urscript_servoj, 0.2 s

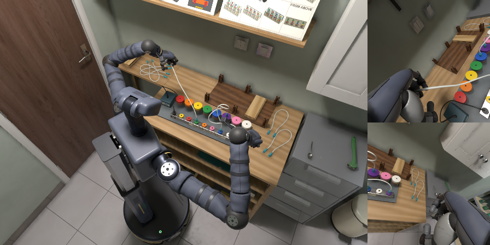R joints 103 74 -57 120 90 -101 44, 425 -326 1227, 0 1 -100, 100 1 0, 15, tips 17 26 106, 17 68 107, 6 44 74, -10 41 66, -21 39 59. L joints 127 76 -84 121 93 -95 44, 420 321 1228, 0 1 -100, -100 1 0, 15, tips 17 -26 106, 17 -68 108, 7 -44 74, -10 -41 66, -21 -39 60. Torso joints 697. Base. Camera -114 -639 2204, 31 49 -81, 82 -57 -3
servoj([1.7997, 1.2940, -0.9985, 2.0904, 1.5637, -1.7654, 0.7621]) # right
rq_move(215) # right
set_thumb([0.017, 0.026, 0.106]) # right
set_index([0.017, 0.068, 0.107]) # right
set_middle([0.006, 0.044, 0.074]) # right
set_ring([-0.010, 0.041, 0.066]) # right
set_little([-0.021, 0.039, 0.059]) # right
servoj([2.2141, 1.3244, -1.4577, 2.1078, 1.6252, -1.6665, 0.7754]) # left
rq_move(215) # left
set_thumb([0.017, -0.026, 0.106]) # left
set_index([0.017, -0.068, 0.108]) # left
set_middle([0.007, -0.044, 0.074]) # left
set_ring([-0.010, -0.041, 0.066]) # left
set_little([-0.021, -0.039, 0.060]) # left
set_torso([0.697])
set_base([0.000, 0.000, 0.0000])

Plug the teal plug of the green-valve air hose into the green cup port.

servoj([1.8002, 1.2925, -0.9988, 2.0915, 1.5631, -1.7665, 0.7638]) # right
rq_move(214) # right
set_middle([0.006, 0.043, 0.073]) # right
set_ring([-0.010, 0.040, 0.065]) # right
set_little([-0.022, 0.039, 0.058]) # right
servoj([2.2155, 1.3259, -1.4569, 2.1091, 1.6248, -1.6691, 0.7795]) # left
set_index([0.016, -0.068, 0.108]) # left
set_ring([-0.010, -0.040, 0.066]) # left
set_little([-0.021, -0.039, 0.059]) # left
set_base([0.000, 0.000, 0.0668])
